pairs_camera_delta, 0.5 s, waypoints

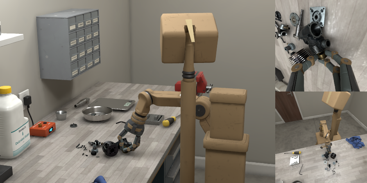R -48 225 1818, -38 88 28, 91 40 -4, 6, tips 0 -14 122, 10 15 123, -10 -2 121. Camera 728, -1 -96 -27

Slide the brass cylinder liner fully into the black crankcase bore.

position x=+0 y=-1 z=+2 rotation rx=-1.5 ry=-2.1 rz=+1.3 grip=-6 thumb thumb_x=+0 thumb_y=+14 thumb_z=-6 index index_x=+0 index_y=-19 index_z=-9 middle middle_x=+0 middle_y=-2 middle_z=-1
